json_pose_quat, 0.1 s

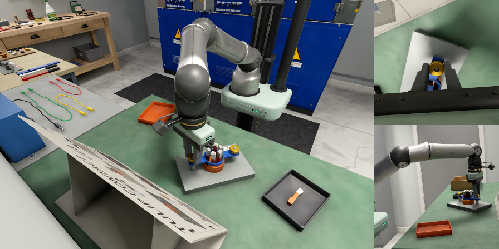R 686 113 78, 0 0 -100, -25 -97 0, 27. Camera 993 332 486, -63 -48 -62, -59 80 -2
{"arm": {"position": [0.686, 0.113, 0.078], "rotation": [0.001, -0.992, 0.125, -0.002], "gripper": 0.027}}

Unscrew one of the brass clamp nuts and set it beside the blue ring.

{"arm": {"rotation": [0.001, -1.000, 0.030, -0.001], "gripper": 0.042}}
